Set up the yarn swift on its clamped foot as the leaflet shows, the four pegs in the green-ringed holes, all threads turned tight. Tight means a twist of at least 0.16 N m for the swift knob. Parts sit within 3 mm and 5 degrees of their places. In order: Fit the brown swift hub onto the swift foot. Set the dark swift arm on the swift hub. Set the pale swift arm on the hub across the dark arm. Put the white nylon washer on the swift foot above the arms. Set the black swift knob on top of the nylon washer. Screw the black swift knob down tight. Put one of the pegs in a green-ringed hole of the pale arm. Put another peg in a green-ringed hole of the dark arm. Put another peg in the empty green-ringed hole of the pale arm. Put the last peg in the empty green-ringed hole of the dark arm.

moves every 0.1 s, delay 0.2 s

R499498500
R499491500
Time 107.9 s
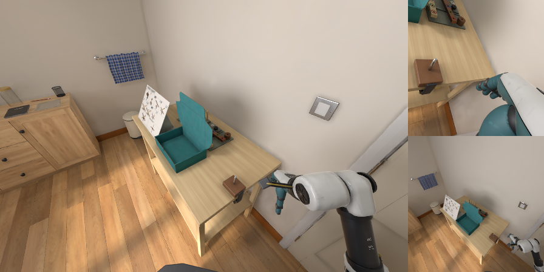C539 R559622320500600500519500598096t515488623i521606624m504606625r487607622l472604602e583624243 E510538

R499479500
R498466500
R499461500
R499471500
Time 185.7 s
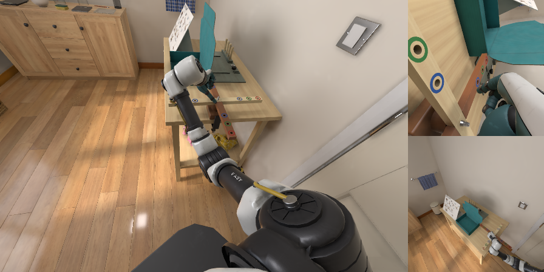C550 R516595395565575514480500598070t515489623i516604624m506543581r490540566l478539560e518608312 E460542

hold
Rm500501497
hold
hold
R505485507499504504500t500515501i499489500
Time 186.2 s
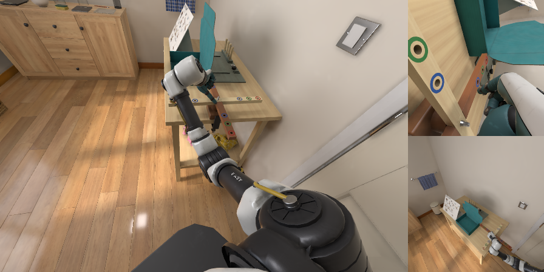C550 R516596395565575514480500598070t515488623i516601625m506544575r490540566l478539560e518608312 E460542

R511472516499508508500t500516500
R517461523499512511500t500514497i500490498
R520460525499513513500t500509492i500490487
R524462525500514514500t501512484i501488482
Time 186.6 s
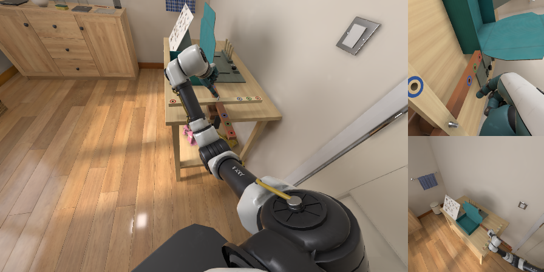C550 R519587400559580507489500599048t515504623i515590625m506544574r490540566l478539560e518599320 E460542

R528468522500515514500t501510486i501490486
R533477519501514515500t499504497i500499501
R536485516502514515500t500510497i501492499m500500497r500500498l501501498
R541493513503513515500t499502499i500498498m500500499r500501500l501500500
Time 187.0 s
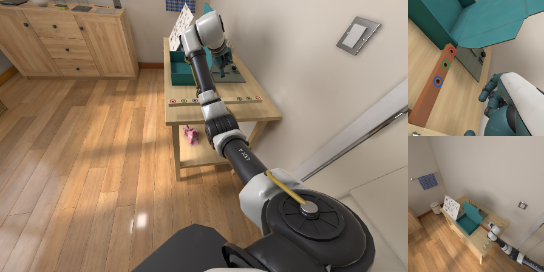C550 R530576410542591496510500600030t516516609i516577610m506544574r490540566l478539560e522582330 E460542

R544499511504513515500t501509496i502491494m500500498r500500499l500501499
R547505509504512515500t500497499i500503499m500500502r500500501l500500501
R549508507505511516500t500497499
R549507506506510516500i499505501r500500501
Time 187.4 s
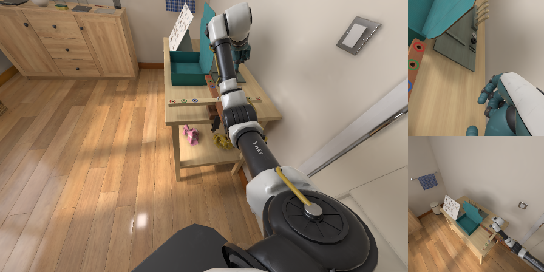C550 R547576415521598494528500596019t516523607i517571607m506544573r490540565l479539559e537577332 E460542

R549504507507510517500
R547501508507509517500
R545497509508509517500
R543493510509509516500
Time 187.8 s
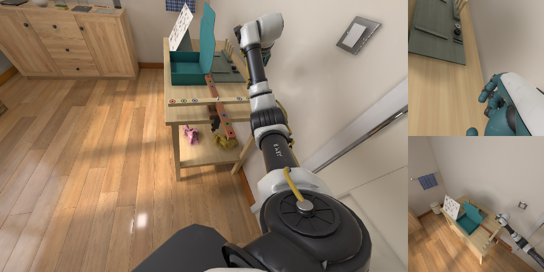C550 R565579419497600501541501591026t516518607i516575608m506544574r490540566l479539559e559575329 E460542

R541489510509509516500
R535488509508508514500
R528489508507506512500
R516493504505504507500
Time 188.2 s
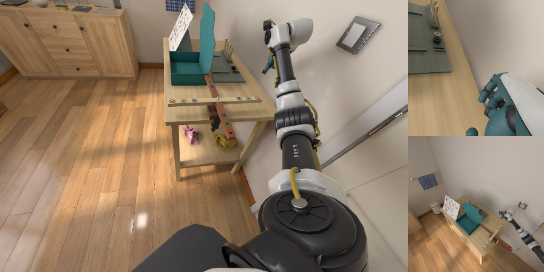C550 R581576424476596513551501586026t516518606i516575608m506544574r490540566l479539559e571569325 E460542

hold
hold
hold
hold
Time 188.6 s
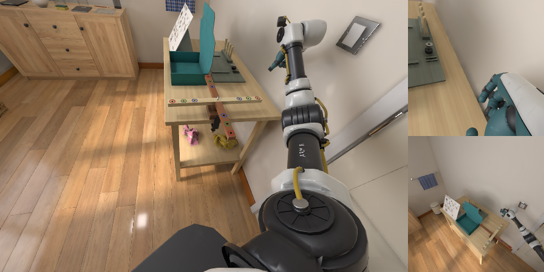C550 R584575426471594518554500584026t516518606i516575608m506544574r490540566l479539559e573567324 E460542

hold
hold
R500498497
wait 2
B501499500
B506496501
B513493502
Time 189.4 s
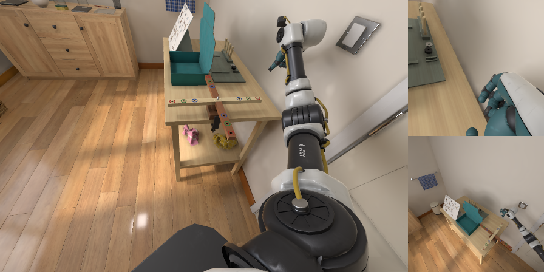C550 R585575426471594518554500584026t516518606i516575608m506544574r490540566l479539559e574567324 E460542

B519489503
B525484503
B531480504
B536478505
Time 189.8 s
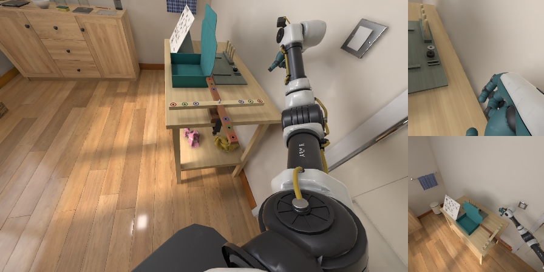C549 R585574426471594519554500584026t516518606i516575608m506544574r490540566l479539559e573567325 E460542

B540476506
B544474506
B547472506
B549470507
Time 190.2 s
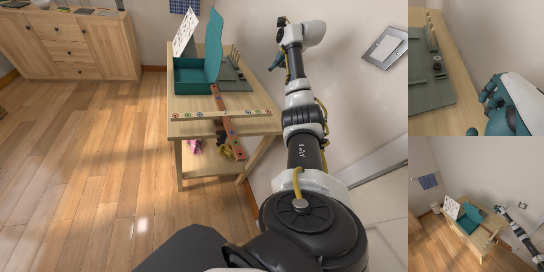C550 R584575426471594518554500584026t516518606i516575608m506544574r490540566l479539559e573567325 E460542

B551469507
B551469507
B551469507
B548471507
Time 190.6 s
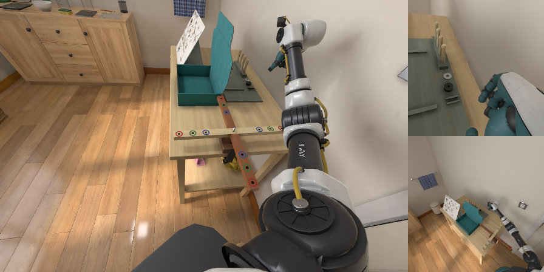C550 R585575426471594518554500584026t516518606i516575608m506544574r490540566l479539559e573567324 E460542

B546472506
B543474506
B539476505
B534479505
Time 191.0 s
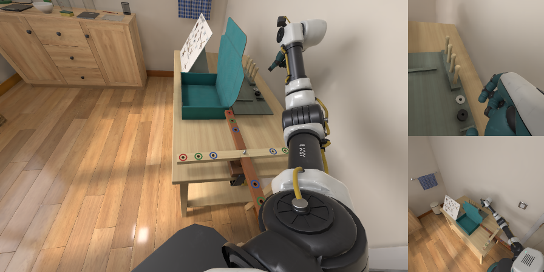C550 R585574425471594518554500584026t516518606i516575608m506544574r490540566l479539559e574567324 E460542

B530482504
B524486503
B517490502
B510494502
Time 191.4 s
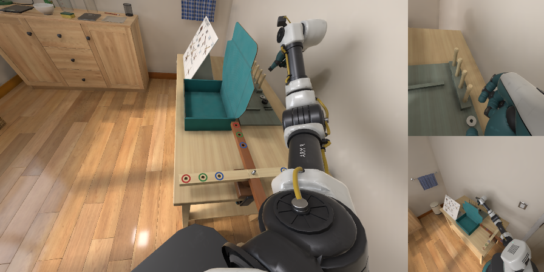C550 R585575425471594518554500584026t516518606i516575608m506544574r490540566l479539559e574567323 E460542

hold
R500498495
hold
hold
